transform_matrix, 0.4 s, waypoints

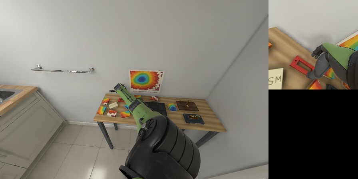R 532 -606 70, -8 -4 -100, 40 -92 0, 61, tips 15 8 124, 24 85 126, 6 85 125, -10 40 66. Base. Head -60 40. Camera 92 -74 737, 38 -66 -64, -86 -50 0
matrix: 0.913 0.400 -0.081 0.532 0.398 -0.917 -0.037 -0.606 -0.089 0.002 -0.996 0.070; gripper: 0.061; thumb: 0.015 0.008 0.124; index: 0.024 0.085 0.126; middle: 0.006 0.085 0.125; ring: -0.010 0.040 0.066
base: 0.000 0.000 0.000
head: -1.045 0.701

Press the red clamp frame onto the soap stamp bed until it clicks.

matrix: 0.913 0.403 -0.071 0.533 0.402 -0.915 -0.028 -0.605 -0.076 -0.003 -0.997 0.055; gripper: 0.062; index: 0.023 0.084 0.126
